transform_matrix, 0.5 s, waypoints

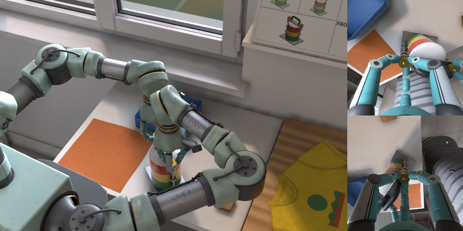R 417 -200 158, 0 0 -100, -82 57 0, 18, tips 0 -19 146, 13 9 145, -14 7 146. L 490 -106 157, 0 0 -100, 4 -100 0, 18, tips 0 15 146, 16 -11 147, -15 -5 146. Base. Camera -309 -677 1205, 60 38 -70, 50 -86 -4
right matrix: -0.567 -0.824 -0.004 0.417 -0.824 0.567 -0.004 -0.200 0.006 0.000 -1.000 0.158; gripper: 0.018; thumb: 0.000 -0.019 0.146; index: 0.013 0.009 0.145; middle: -0.014 0.007 0.146
left matrix: 0.999 0.036 -0.004 0.490 0.036 -0.999 0.001 -0.106 -0.003 -0.002 -1.000 0.157; gripper: 0.018; thumb: 0.000 0.015 0.146; index: 0.016 -0.011 0.147; middle: -0.015 -0.005 0.146
base: 0.000 0.000 0.000

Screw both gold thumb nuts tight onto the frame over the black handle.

right matrix: -0.570 -0.821 -0.004 0.417 -0.821 0.570 -0.007 -0.200 0.008 0.000 -1.000 0.157; gripper: 0.003; thumb: 0.001 0.002 0.134; index: -0.004 -0.005 0.133; middle: -0.001 -0.012 0.135
left matrix: 0.787 0.617 -0.005 0.490 0.617 -0.787 0.000 -0.105 -0.003 -0.003 -1.000 0.158; gripper: 0.028; thumb: 0.000 0.022 0.146; index: 0.020 -0.015 0.146; middle: -0.020 -0.008 0.145
